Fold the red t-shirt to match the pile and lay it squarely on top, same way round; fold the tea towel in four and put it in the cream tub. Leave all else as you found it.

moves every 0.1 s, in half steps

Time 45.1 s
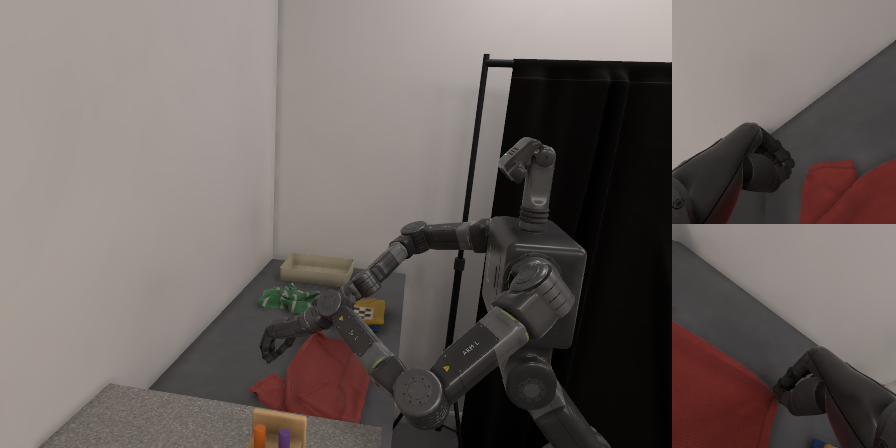C515 R496678595478597506406478527000t514542624i521549625m507551627r487547621l472549609e577614645 L470661520472596505595529485000t513455623i522448626m503450625r487449622l472447609e551640450

R513490495503504507500e492484500 L535474493502500512500
R513492495501504508500e483464497 L537476493502500512500
R513492492501504508500m498486492e472442491 L539478491502500512500t500500499
R515494495501504506500e466432484 L539478493502500512500
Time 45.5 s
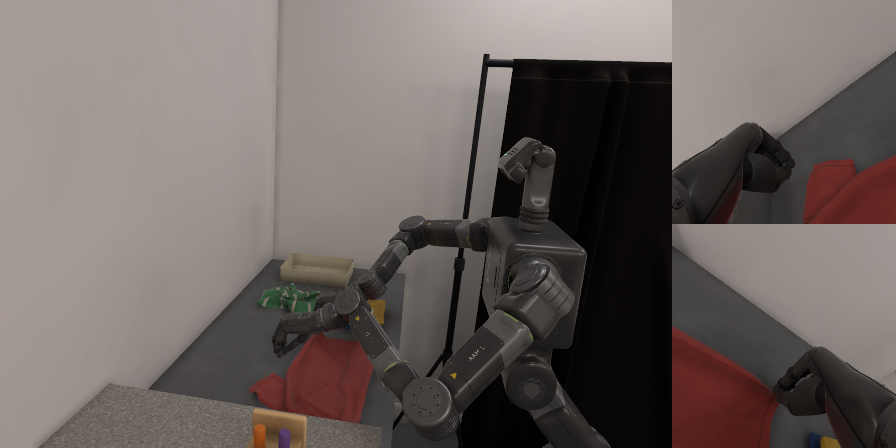C515 R498676594473596508409472529000t513542624i521548625m506551627r487547621l472549609e575608644 L477656518464593506592537485000t513455623i522449626m503449626r487449622l472447609e555642445

R514494497503504506500e466434480 L537484493502500510500
R512494500503504506500e472446479 L533486494501500508500e512502479
R510496498e481462483 L526490495501500506500
R508498499500502502500e485474485 L520492498501500506500
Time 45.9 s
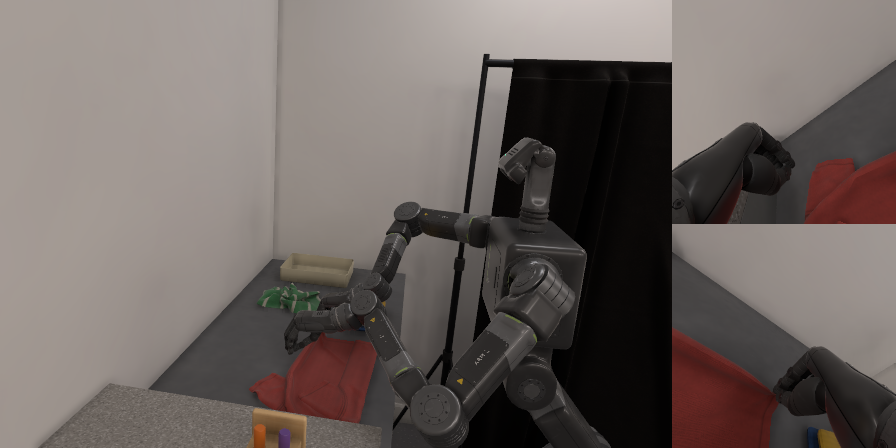C515 R500676593469595510410468531000t513542624i521548625m505551627r487547621l472549609e569596640 L484653517458590507589543486000t513456622i522449626m503449626r487449622l472447609e558643441

R504500501 L512496500
hold
hold
Lm500501500
Lt501499500
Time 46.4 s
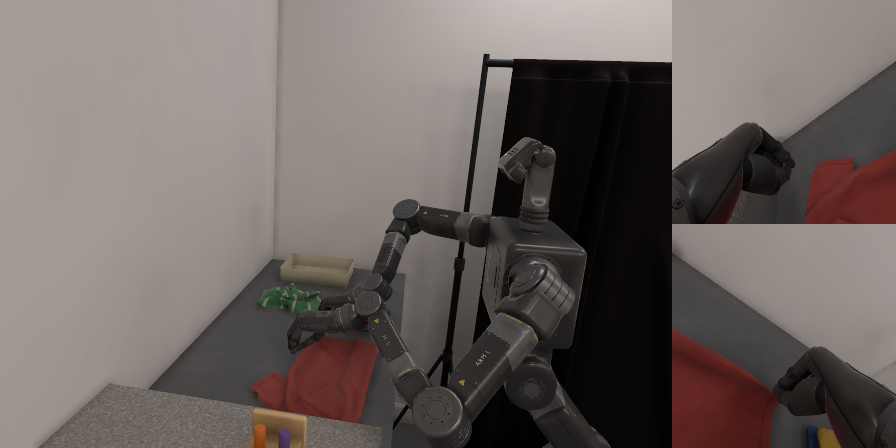C515 R500676594469595510411468531000t513542624i521548625m505551627r487547621l472549609e568595639 L485653517457590507589544486000t513456622i522449626m503449626r487449622l472447609e559643441

L498500500500500498500t501501501i501498501m500498500r500498500l500498501
L489504504499500494500t501512502i501489502m499489501r500489501l499491502
L477510506498500488500t500523501i502479501m499483500r500483501l499482501
R502498500 L469516508497500484500t500525501i499478500m500478501r501481500l500483500
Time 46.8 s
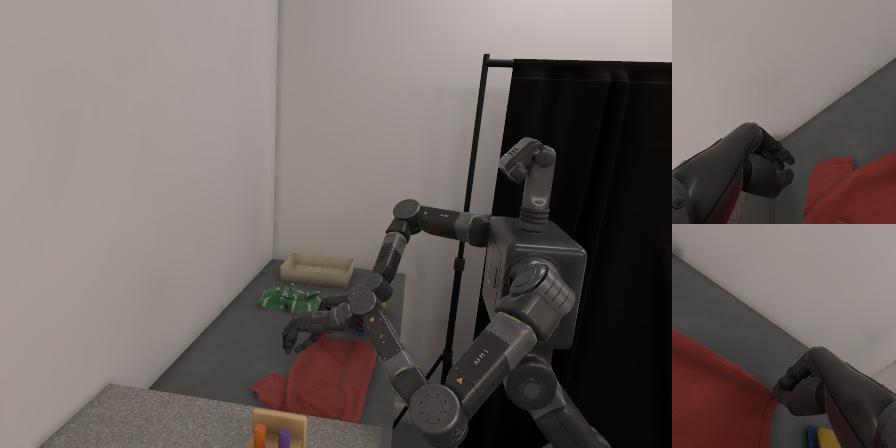C515 R500676594469595510411468531000t513542624i521548625m505551627r487547621l472549609e568595639 L483654518459591507590541486004t514462624i523443627m502443626r487443622l471442610e557643443

L465520509497500482500i499484499m501485499r501489499l501488499
L463524511496500480500t501507500i498492498m502492499r500491499l501491499
L465524511496500480500l501494499
L469526508496500480500i499500499
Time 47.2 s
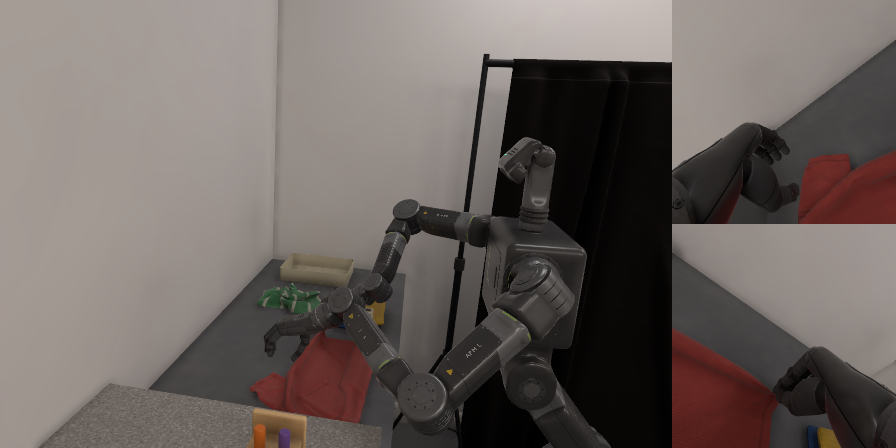C515 R500676594469595510411468531000t513542624i521548625m505551627r487547621l472549609e568595639 L475660520474596504595526485043t514482624i522424626m504425625r488425622l472424609e552641449

L471528506497500482500
L473528507497500482500t501499501i499501500
L475530507497500482500
L476530504497500482500
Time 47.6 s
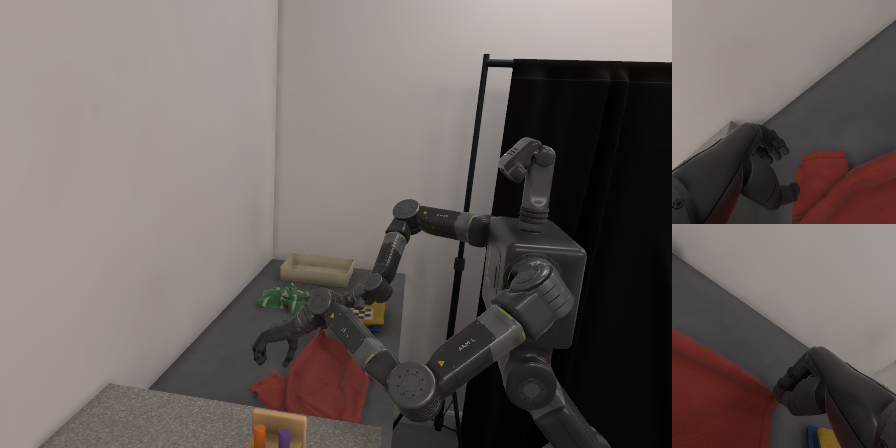C515 R500676594469595510411468531000t513542624i521548625m505551627r487547621l472549609e568595639 L469666521488599502598513484042t515482625i521425626m504425625r487424622l472422609e548638455

L478532504497500484500
L480534504498500490500
L485538505499500492500
L486538503499500494500
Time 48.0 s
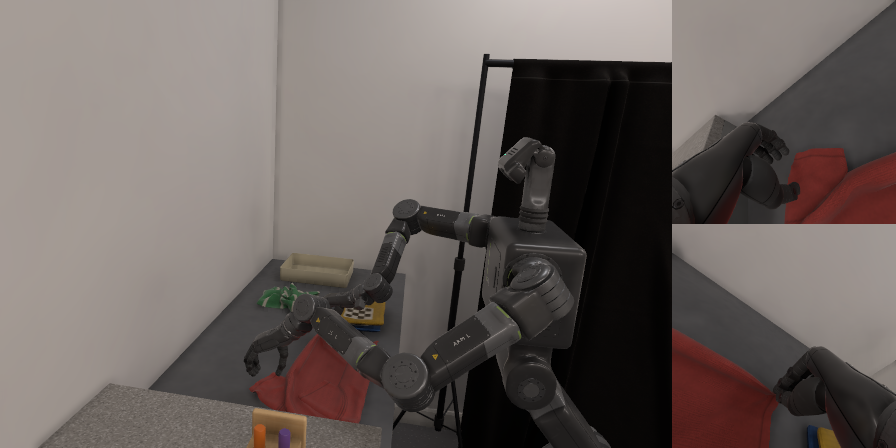C515 R500676594469595510411468531000t513542624i521548625m505551627r487547621l472549609e568595639 L465674522497600500599503484041t515481625i521425626m504425625r487424622l472422609e545638461

L490538502499500494500
L496540501
L502538500e503506504
L502532498
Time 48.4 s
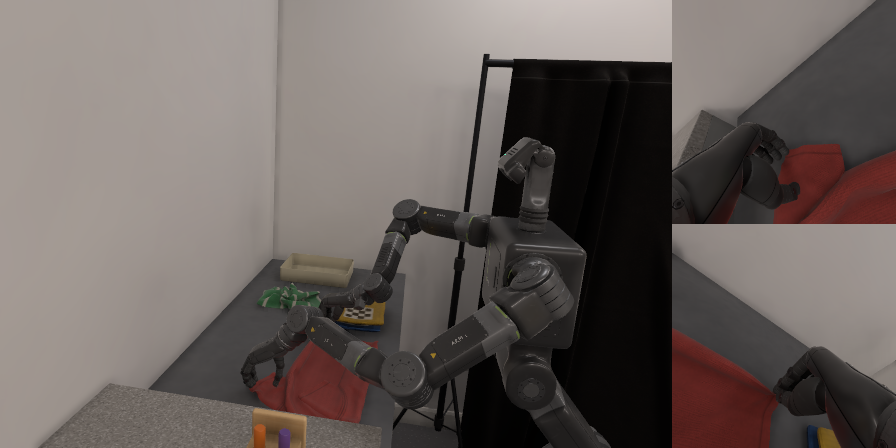C515 R500676594469595510411468531000t513542624i521548625m505551627r487547621l472549609e568595639 L464683522500600500599500484041t515481625i521425626m504425625r487424622l472422609e546639464

L502526498
L502520500
L502512500
hold
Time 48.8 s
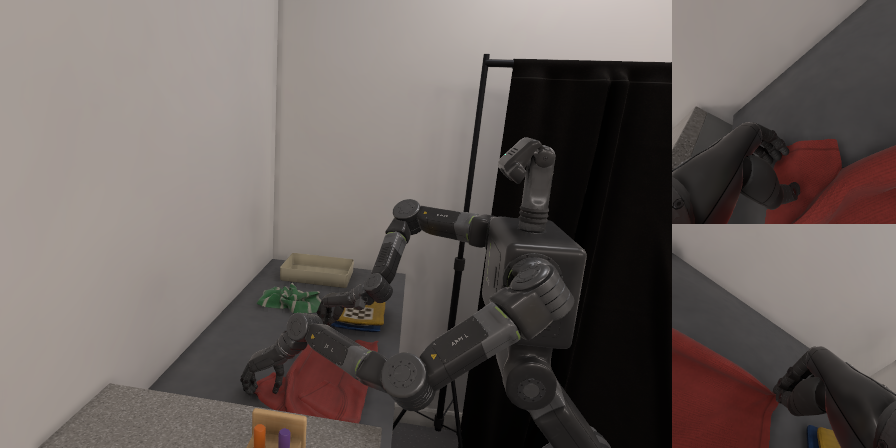C515 R500676594469595510411468531000t513542624i521548625m505551627r487547621l472549609e568595639 L464687522500600500599500484042t515482625i521425626m504425625r487424622l472422609e546640464

Lt500500499
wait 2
Li501500499
Lt500497500i500505499m500504500r500504500l500505500
L506502497t500496500i500505500m500505500r500505500l500506500
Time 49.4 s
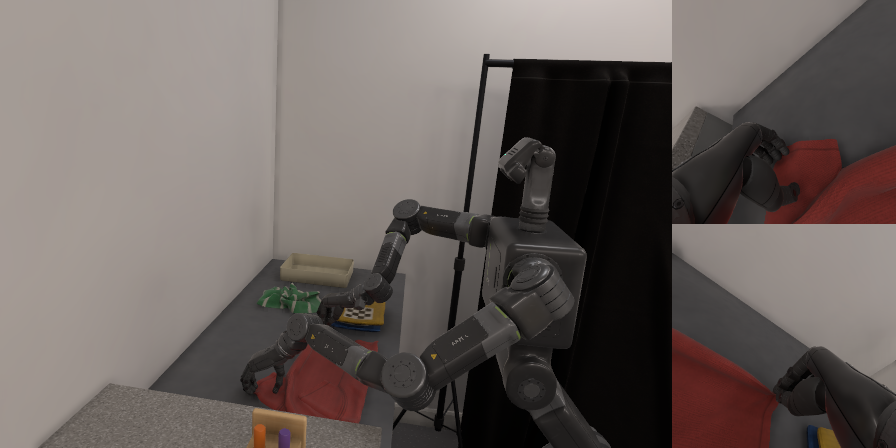C515 R500676594469595510411468531000t513542624i521548625m505551627r487547621l472549609e568595639 L464687522500600500599500484041t515482624i521426625m504426625r487425622l472423609e546640464

L507500497m500505500r500505500l500506500
L507500497t500496500i500504500m500505500r500505500l500505500
L507502497t500496500i500505500m500505500r500505500l500505500
L507502497i500505500m500505500r500505500l500505500
